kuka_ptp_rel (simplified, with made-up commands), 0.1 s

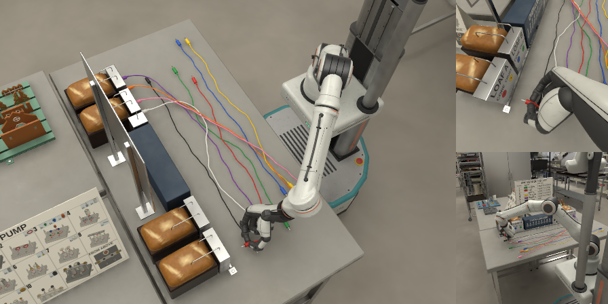R joints -45 41 72 -52 74 145, 681 433 48, 52 37 -77, 0 -90 -44, 0, tips 26 52 154, 26 78 157, 10 64 89, -14 61 79, -31 59 72. Torso joints 414. Base. Camera 1070 840 1583, -29 -42 -86, -86 51 4

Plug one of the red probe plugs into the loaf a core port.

PTP_REL {A1 1.50, A2 1.92, A3 -4.21, A4 2.14, A5 2.58, A6 -6.24}
GRIP(0.6)
